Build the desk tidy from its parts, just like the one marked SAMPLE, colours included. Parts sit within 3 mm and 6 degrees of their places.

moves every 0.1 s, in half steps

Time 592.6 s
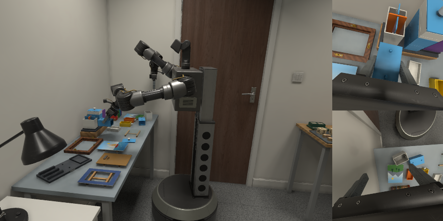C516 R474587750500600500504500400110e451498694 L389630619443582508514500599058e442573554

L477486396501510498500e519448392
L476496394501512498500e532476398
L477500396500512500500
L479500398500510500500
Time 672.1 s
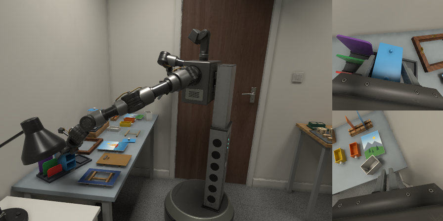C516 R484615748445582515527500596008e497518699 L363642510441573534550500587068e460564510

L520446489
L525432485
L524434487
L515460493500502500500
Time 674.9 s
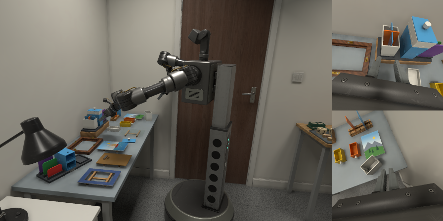C516 R484615748445582515527500596008e497518699 L385628623429568518525500597035e446572545

L572500586502492501500
L574500586502492501500
L576502584499492502500
L574508583499492502500
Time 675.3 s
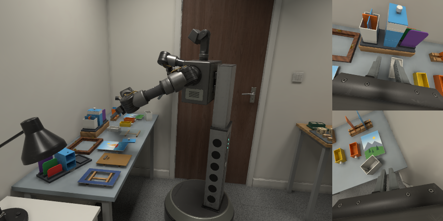C516 R484614748445582515527500596008e497518699 L401628641427567514519500598035e448582565

L572514582501492503500e551572599
L572522582501492503500e555566592
L573530580499492502500e549542587
L572532579501494503500e538518582
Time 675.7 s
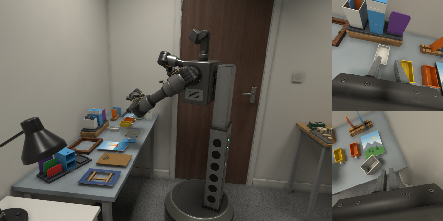C516 R484614748445582515527500596008e497518699 L417632659425566510513500599035e459594586

L571538576501494503500e533504579
L568540577501494503500
L565544574500494500500
L550548561500494500500
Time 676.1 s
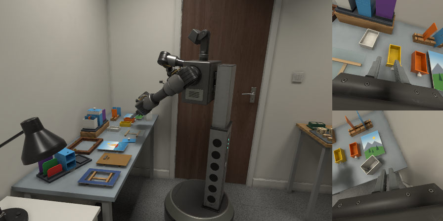C516 R484615748445582515527500596008e497518699 L431641676424564506509500600035e466594603

L531548546
L511530522
L503510507
hold
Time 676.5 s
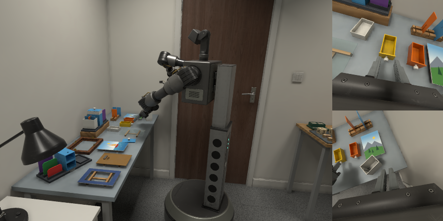C516 R484615748445582515527500596008e497518699 L435648682423564505507500600035e469591611

L501500498500500500500
L498502499
L490522500
L481542499
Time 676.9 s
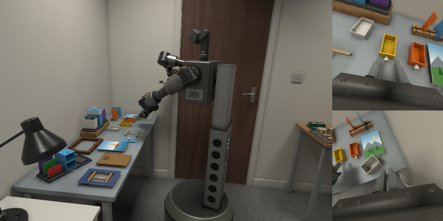C516 R485614748444582515527500596008e497518699 L435650682423564505507500600035e469590612

L477546498
L478540500
L487528501
L492516502
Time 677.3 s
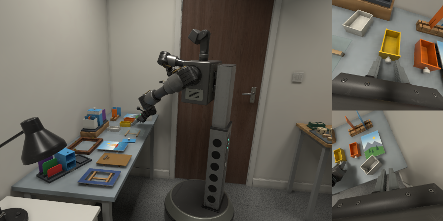C516 R484615748445582515527500596008e497518699 L430659682423564505507501600035e469588614

L496508502
hold
hold
L499500497501500498465
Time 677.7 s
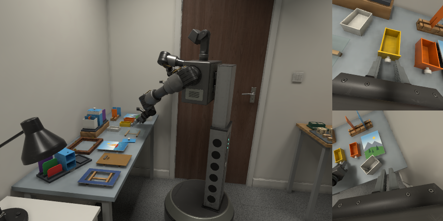C516 R484615748445582515527500596008e497518699 L430660682423564505507500600035e469588615

hold
hold
hold
hold
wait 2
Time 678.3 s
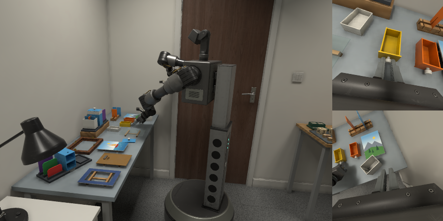C516 R484615748445582515527500596008e497518699 L430660682424565505507500600014e469588614

hold
L503500499
hold
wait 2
L500460500
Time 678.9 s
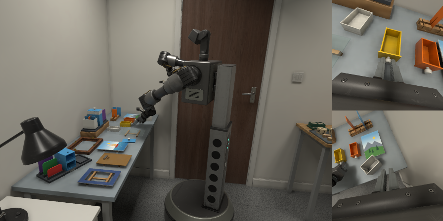C516 R484615748445582515527500596008e497518699 L430660682424565505507500600014e469588614

L501420498
L499394497
L499390487499502502500
L497396466
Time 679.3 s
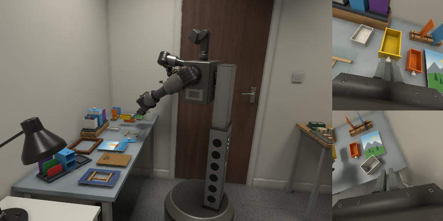C516 R484615748445582515527500596008e497518699 L430640681424565506508500600014e466590609

L489410439501502503500e524570441
L483440413501504503500e527578416
L482466393501506503500e522570398
L482484385499506502500e521560393
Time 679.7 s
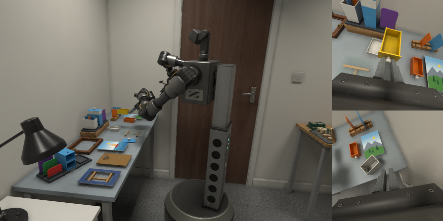C516 R484615748445582515527500596008e497518699 L428626664424565510512499599014e472605593

L483494384499506502500e524550395
L485500385499506502500
L485500388499506502500
L485500388500506500500
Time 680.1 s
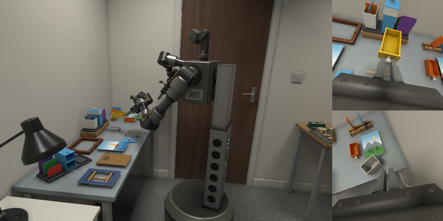C516 R484615748445582515527500596008e497518699 L424625640425564513517500599014e478615570

L485500388500506500500
L485500388500506500500
L485500388499506502500
L486500390499506502500e543506410
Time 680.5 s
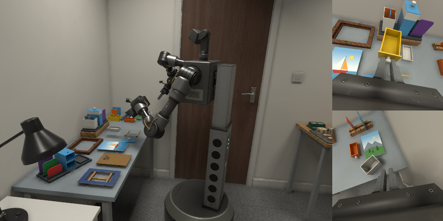C516 R484615748445582515527500596008e497518699 L421626615425564517522500598014e486619549

L484498389500508500500e549506419
L487500389500506500500e535482397
L487498386500506500500e527460370
L485500388500506500500
